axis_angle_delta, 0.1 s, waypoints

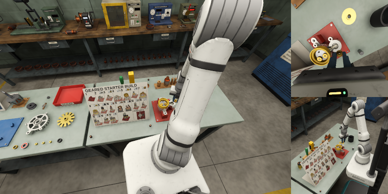R 367 -192 153, 0 -1 -100, -55 -84 1, 19. Base. Head -15 53. Camera -5 131 782, 58 -16 -80, -26 -97 0

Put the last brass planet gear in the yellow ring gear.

position: 3.0 5.2 1.1; rotation: 0.06 -0.01 1.00 7.5; gripper: 0.0
base: 0.0 0.0 0.0
head: 0.1 0.0
